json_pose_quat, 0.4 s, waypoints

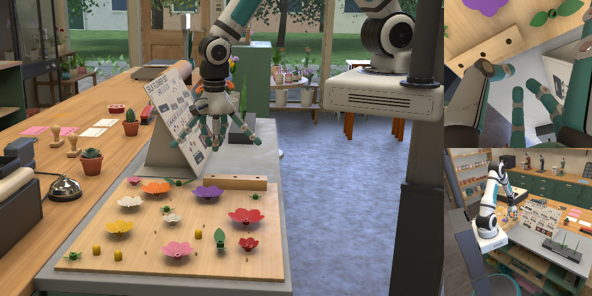R 424 319 120, 3 -6 -100, 58 -81 7, 25, tips 0 -21 147, 111 -36 131, 12 17 147, -12 17 146, -113 -37 129. Base. Camera -220 1408 484, 47 -83 -29, -87 -50 1
{"arm": {"position": [0.424, 0.319, 0.120], "rotation": [0.033, 0.952, 0.303, 0.005], "gripper": 0.025, "thumb": [0.000, -0.021, 0.147], "index": [0.111, -0.036, 0.131], "middle": [0.012, 0.017, 0.147], "ring": [-0.012, 0.017, 0.146], "little": [-0.113, -0.037, 0.129]}, "base": [0.000, 0.000, 0.000]}

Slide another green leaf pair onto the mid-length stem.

{"arm": {"position": [0.492, 0.388, 0.058], "rotation": [-0.002, 0.973, 0.232, 0.000], "gripper": 0.026, "thumb": [0.000, -0.021, 0.146], "index": [0.113, -0.037, 0.129], "ring": [-0.012, 0.017, 0.147], "little": [-0.113, -0.036, 0.129]}}
